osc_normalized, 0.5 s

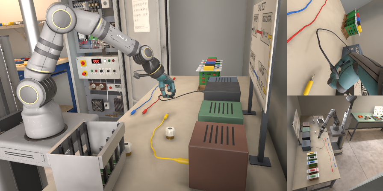R 466 284 71, 28 -26 -92, 48 87 -11, 2, tips 15 28 90, 16 48 91, 6 38 51. Base. Camera 658 -573 372, -32 90 -31, 95 32 -7

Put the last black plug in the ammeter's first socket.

[0.406, 0.055, -0.105, -0.060, 0.091, 0.544, 1.00, 0.004, 0.047, -0.032, 0.013, -0.039, -0.031, 0.000, 0.000, 0.000, 0.000, 0.000, 0.000]
